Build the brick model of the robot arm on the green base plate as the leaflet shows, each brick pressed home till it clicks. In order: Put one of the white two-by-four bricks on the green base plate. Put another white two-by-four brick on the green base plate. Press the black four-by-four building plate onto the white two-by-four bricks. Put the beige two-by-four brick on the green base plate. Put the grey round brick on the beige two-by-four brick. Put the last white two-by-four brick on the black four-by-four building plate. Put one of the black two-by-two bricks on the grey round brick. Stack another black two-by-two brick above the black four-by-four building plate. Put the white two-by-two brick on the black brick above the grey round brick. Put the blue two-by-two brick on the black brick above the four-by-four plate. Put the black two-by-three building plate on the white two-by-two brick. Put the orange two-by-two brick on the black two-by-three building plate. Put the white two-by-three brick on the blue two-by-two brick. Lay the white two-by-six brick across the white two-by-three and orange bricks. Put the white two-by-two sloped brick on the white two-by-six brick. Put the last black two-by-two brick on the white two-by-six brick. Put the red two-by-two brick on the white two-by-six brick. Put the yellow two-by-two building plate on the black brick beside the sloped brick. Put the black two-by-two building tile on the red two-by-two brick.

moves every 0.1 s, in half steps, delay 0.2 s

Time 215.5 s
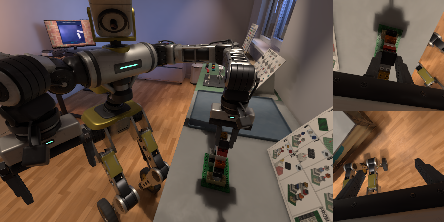C531 R446576307500600500429500429110e376511320 L545589348500600500404500528031e559535419

L500506500
L500510500
L500512502
L500508502
L500510500
L500514500
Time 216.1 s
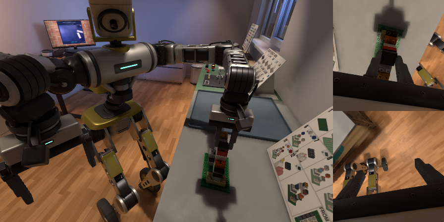C531 R446576307500600500429500429110e376511320 L545591348500600500404500528031e559536419

L500520500
L500524500
L500526500
hold
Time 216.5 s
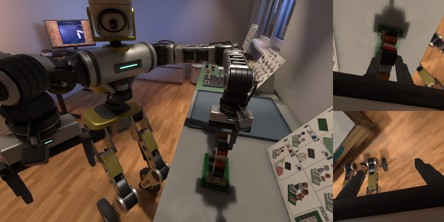C531 R446576307500600500429500429110e376511320 L545591348500600500404500528031e559536419

hold
L500512500
L500502500
L500498498
hold
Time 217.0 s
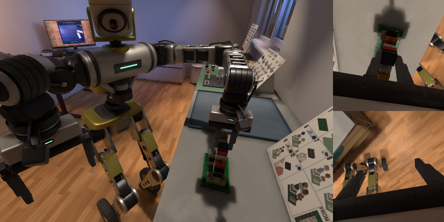C531 R446576307500600500429500429110e376511320 L545591348500600500404500528031e559536419

L498500498500502500500
L500504500
L500510500
L500516500
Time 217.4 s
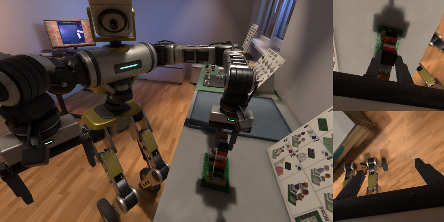C531 R446576307500600500429500429110e376511320 L545591348500600500404500529031e559536419

L500518500
L500522500
hold
hold
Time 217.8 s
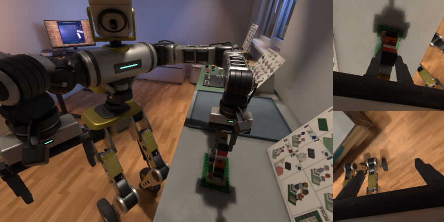C531 R446576307500600500429500429110e376511320 L545592348500600500404501529031e559537419

hold
L500510500
L500502500
L500500500
L500500500500500500514
L500500500500498500512
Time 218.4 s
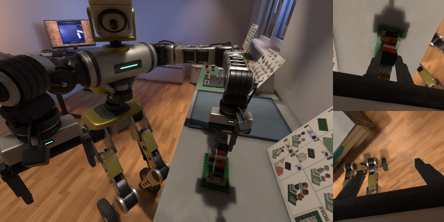C531 R446576307500600500429500429110e376511320 L545592348500600500404500529031e559537419

hold
hold
hold
hold
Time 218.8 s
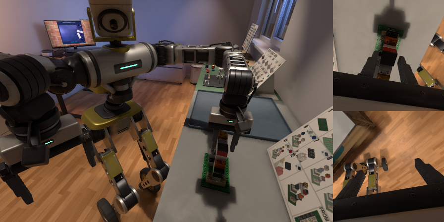C531 R446576307500600500429500429110e376511320 L545592348500600500404500528043e559537419

L500470500
L501442506e498468504
L505430524e507464523
L513438547500500500540e515466543
L522462576500500500540
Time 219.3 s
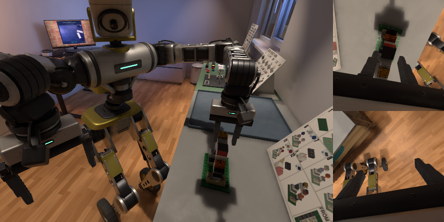C531 R446576307500600500429500429110e376511320 L545582350500600500404501528043e560532421

L525484598500500502540
L528496608502500502535
L528500608
L527502604
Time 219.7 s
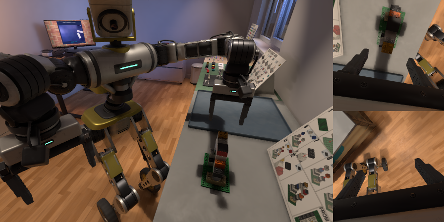C531 R446576307500600500429500429110e376511320 L550577369500600500404500528110e566530439

L525500596
L518500570e500504574
L511502545e497500547
L506502519
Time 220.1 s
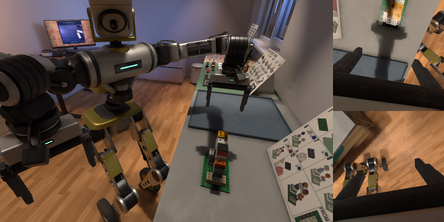C531 R446576307500600500429500429110e376511320 L555577389500600500404500528110e567532459

L503500506
hold
hold
hold
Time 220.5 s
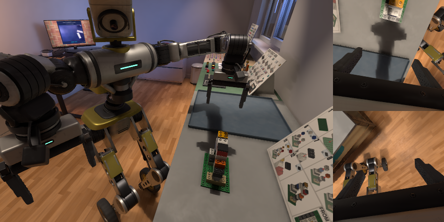C531 R446576307500600500429500429110e376511320 L556577392500600500404500528110e567532462

hold
hold
hold
hold
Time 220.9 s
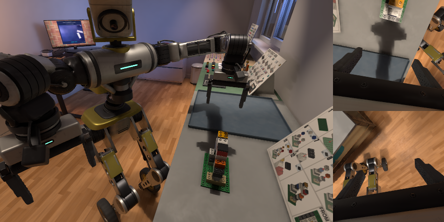C531 R446576307500600500429500429110e376511320 L556577392500600500404500528110e567532462

hold
hold
hold
hold
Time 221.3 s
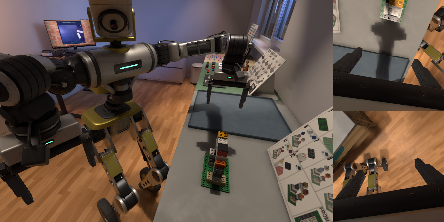C531 R446576307500600500429500429110e376511320 L556577392500600500404500528110e567532462

done
